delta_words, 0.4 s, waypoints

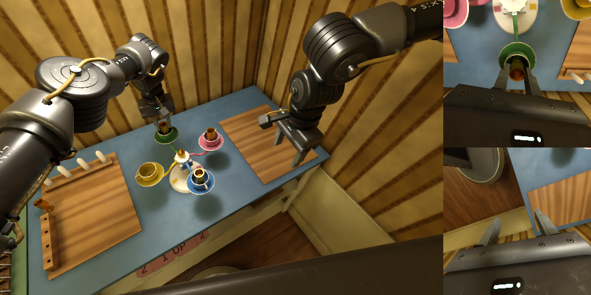R 174 450 319, 0 100 0, -39 0 92, 70. L -215 561 519, 0 100 0, -94 0 -33, 31. Base. Camera 1530, 0 80 60, 100 0 0

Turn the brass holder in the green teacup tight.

R near 1 L right 0 cw 23 close 31 B500500500
